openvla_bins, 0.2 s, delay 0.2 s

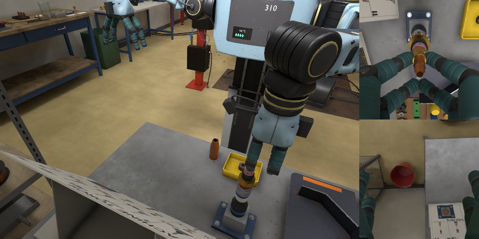R -184 -261 707, 0 81 59, 88 28 -39, 112, tips 19 -66 131, 19 66 131, -19 66 131, -19 -66 131. L 160 87 412, 0 80 60, 46 -53 71, 9, tips 19 13 131, 19 -13 130, -19 -6 128, -19 6 128. Base. Camera 554, 0 -81 -59

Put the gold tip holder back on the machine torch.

128 128 128 128 128 128 255 128 128 128 128 128 128 128 128 128 128 128 128 128 128 128 128 128 128 0 128 128 128 128 128 128 128 128 128 128 128 128 128 128 128
